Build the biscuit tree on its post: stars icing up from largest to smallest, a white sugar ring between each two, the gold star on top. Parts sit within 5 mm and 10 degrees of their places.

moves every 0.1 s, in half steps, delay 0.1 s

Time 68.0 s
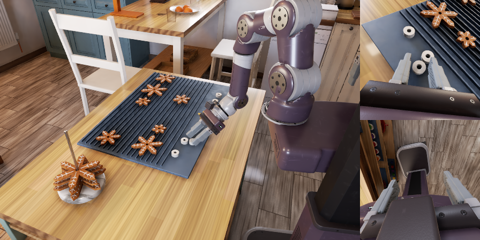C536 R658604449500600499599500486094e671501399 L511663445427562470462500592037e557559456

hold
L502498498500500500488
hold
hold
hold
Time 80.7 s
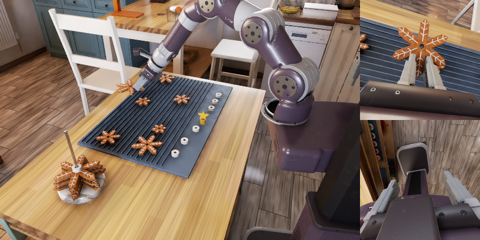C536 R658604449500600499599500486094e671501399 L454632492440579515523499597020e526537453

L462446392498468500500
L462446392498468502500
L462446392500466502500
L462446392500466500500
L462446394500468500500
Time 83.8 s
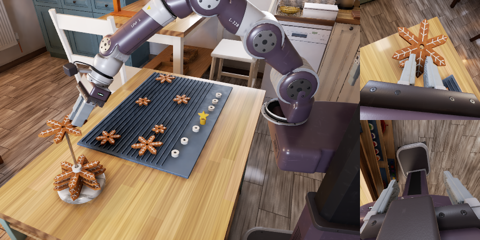C536 R658604449500600499599500486094e671501399 L428610399448579468447500585020e517527415

L502528500
L502542500
L502562500
L500576500
L500592500
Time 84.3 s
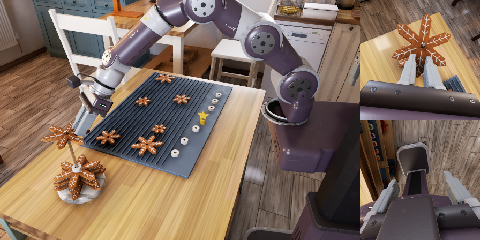C536 R658604449500600499599500486094e671501399 L428621399448579468447500585020e512534415

L500594500
L500584500
L500562500
L502542500
L502524500
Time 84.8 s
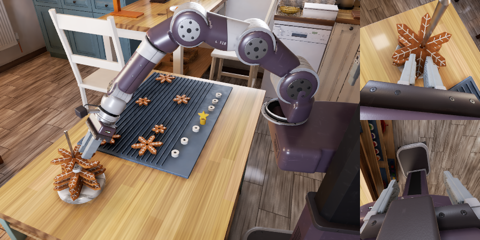C536 R658604449500600499599500486094e671501399 L428642399448579468447500585020e506547416

L502514500
L502508500
L502504500
L502502500500500502510
hold
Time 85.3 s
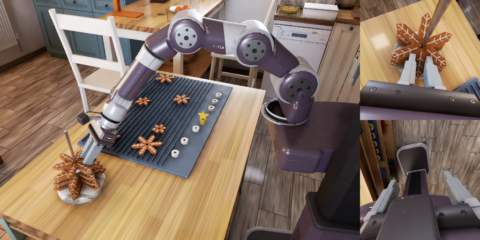C536 R658604449500600499599500486094e671501399 L428646399448579468447500585020e506549416

hold
L502498500
hold
hold
hold
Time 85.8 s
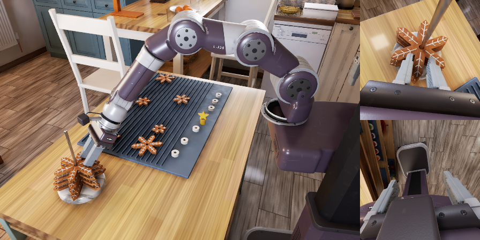C536 R658604449500600499599500486094e671501399 L428646399447579468447499585030e506549416

hold
L504498502
hold
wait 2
L519480511
L541464524
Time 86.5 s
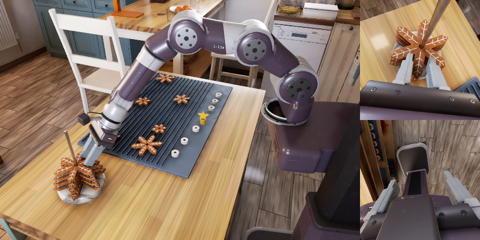C536 R658604449500600499599500486094e671501399 L429645400447579468447499585030e507548416

Re500502500 L566460542498504500500e533440524
L587472555498508498500
L597490563500516498500
L601506566500524500503
L600514568500528500500
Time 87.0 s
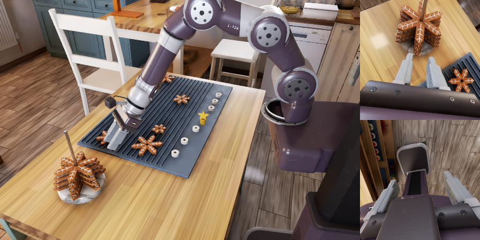C536 R658604449500600499599500486094e671501399 L450640414444578473457500590033e519535423

L600516568500528498500
L600518568500528498500
L600516568500528498500
L602516568500530498500
L602516570502530500504
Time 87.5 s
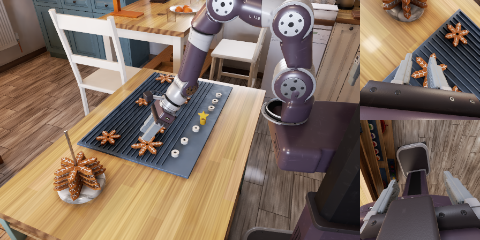C536 R658604449500600499599500486094e671501399 L476644431439579488481501598033e533533430

L602516570502530500500
L600516570500530498500
L600516568500530498500
L602516568502530500500
L604516570502530500500
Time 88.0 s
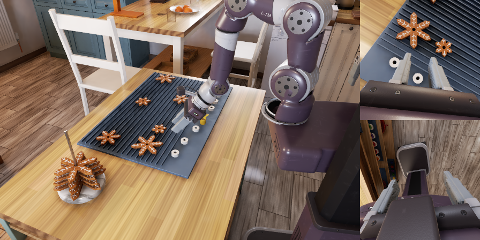C536 R658604449500600499599500486094e671501399 L502648449438578504507500600037e546534440

L600518570500528498500
L584526571500528498500
L560534567500526498500
L517538549500518498500
L480536529
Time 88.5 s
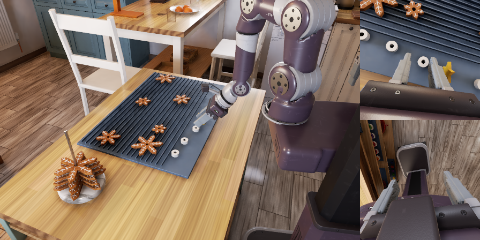C536 R658604449500600499599500486094e671501398 L519655465440578516528501596037e556541451

L475522513
L490508503
hold
hold
L500510500
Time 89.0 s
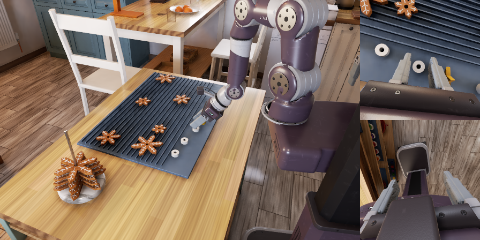C536 R658604449500600499599500486094e671501399 L516658466441579517529501596037e553544452

L498524502
L496528502502502500500
L498522500
hold
hold
